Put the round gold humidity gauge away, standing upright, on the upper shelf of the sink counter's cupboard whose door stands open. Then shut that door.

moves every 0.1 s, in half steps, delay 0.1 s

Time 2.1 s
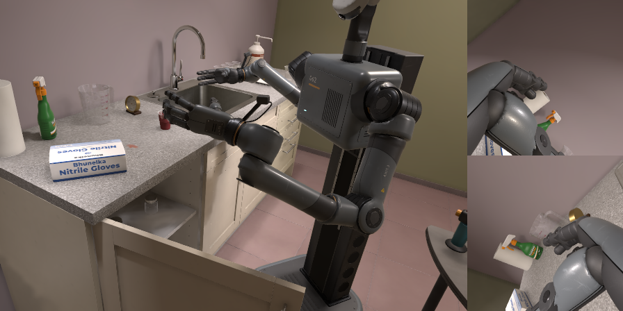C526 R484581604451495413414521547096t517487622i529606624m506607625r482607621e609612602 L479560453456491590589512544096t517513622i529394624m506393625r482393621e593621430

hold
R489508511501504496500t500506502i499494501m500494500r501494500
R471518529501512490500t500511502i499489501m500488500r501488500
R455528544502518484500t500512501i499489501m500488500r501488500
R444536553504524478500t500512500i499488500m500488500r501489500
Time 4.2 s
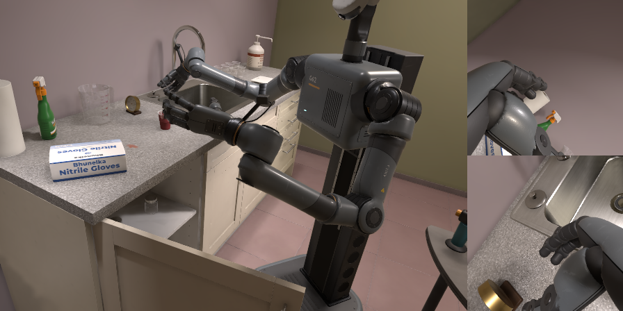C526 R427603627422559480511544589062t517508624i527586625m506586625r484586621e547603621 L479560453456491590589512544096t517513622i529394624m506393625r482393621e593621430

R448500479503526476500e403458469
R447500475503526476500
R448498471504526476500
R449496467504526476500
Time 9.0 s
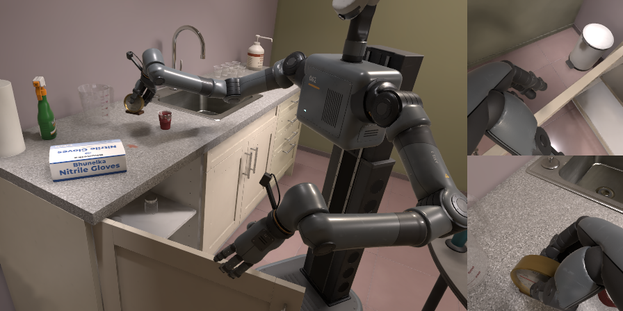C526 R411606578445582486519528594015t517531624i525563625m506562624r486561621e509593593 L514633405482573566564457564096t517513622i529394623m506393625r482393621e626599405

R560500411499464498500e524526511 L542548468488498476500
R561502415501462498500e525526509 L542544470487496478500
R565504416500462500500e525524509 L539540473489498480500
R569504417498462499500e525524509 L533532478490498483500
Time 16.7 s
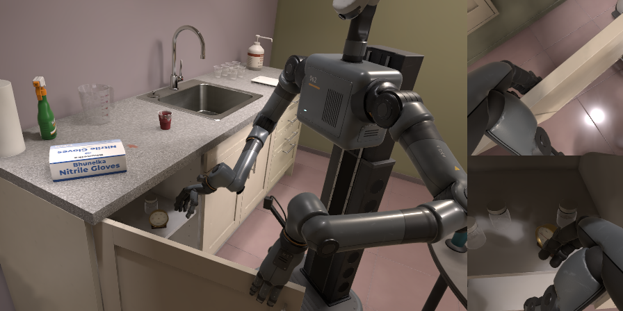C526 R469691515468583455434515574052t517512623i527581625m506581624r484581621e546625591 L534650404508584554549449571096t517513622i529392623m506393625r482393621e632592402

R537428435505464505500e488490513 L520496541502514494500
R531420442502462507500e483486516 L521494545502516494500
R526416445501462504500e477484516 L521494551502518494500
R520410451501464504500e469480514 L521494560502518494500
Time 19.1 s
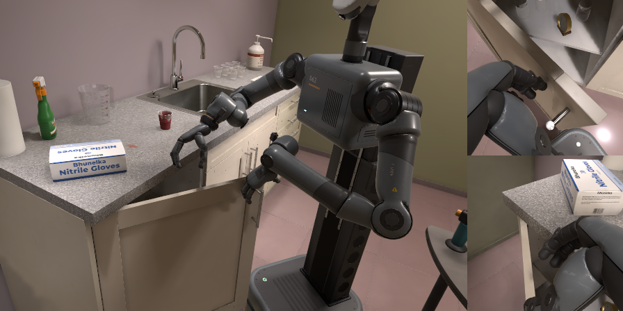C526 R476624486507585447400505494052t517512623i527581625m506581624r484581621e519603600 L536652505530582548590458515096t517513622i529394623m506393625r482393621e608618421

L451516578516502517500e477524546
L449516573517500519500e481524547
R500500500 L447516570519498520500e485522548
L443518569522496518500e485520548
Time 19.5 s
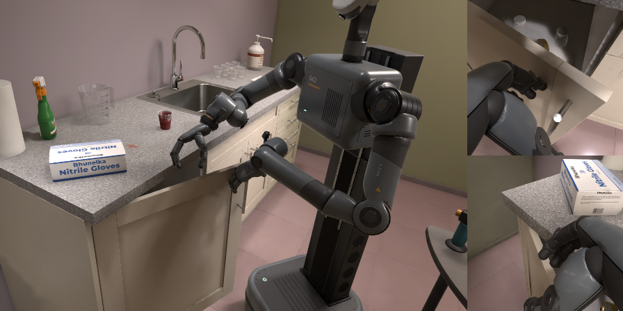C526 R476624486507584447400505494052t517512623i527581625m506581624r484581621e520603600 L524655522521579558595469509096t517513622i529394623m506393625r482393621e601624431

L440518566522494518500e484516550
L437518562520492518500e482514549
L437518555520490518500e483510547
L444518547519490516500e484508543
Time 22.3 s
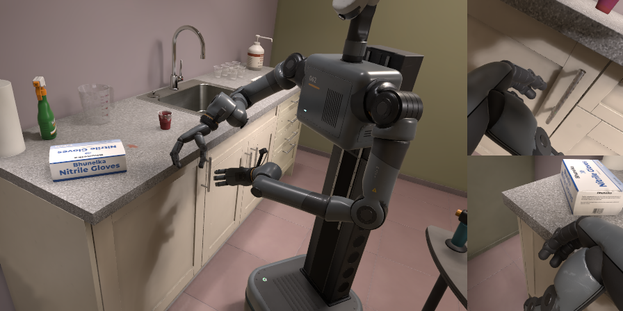C526 R476624486507584447400505494052t517512623i527581625m506581624r484581621e520603600 L511663541489554583598494517096t517513622i529393623m506393625r482393621e608630447

hold
hold
hold
hold
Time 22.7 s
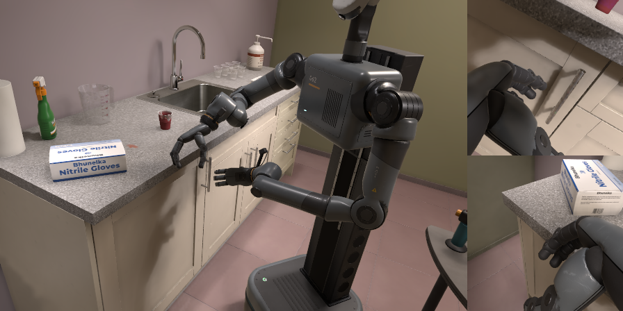C526 R476624486507584447400505494052t517512623i527581625m506581624r484581621e520603600 L511663541489554583598494517096t517513622i529393623m506393625r482393621e608630447

hold
hold
hold
hold
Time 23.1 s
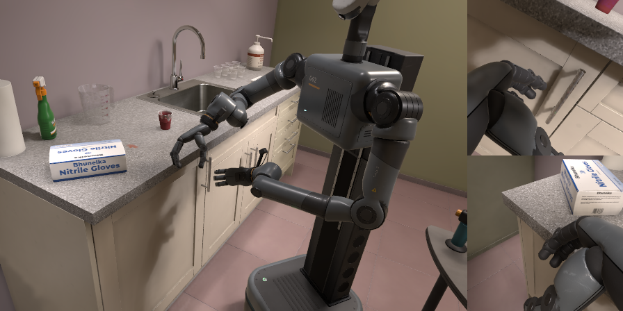C526 R476624486507584447400505494052t517512623i527581625m506581624r484581621e520603600 L511663541489554583598494517096t517513622i529393623m506393625r482393621e608630447

done
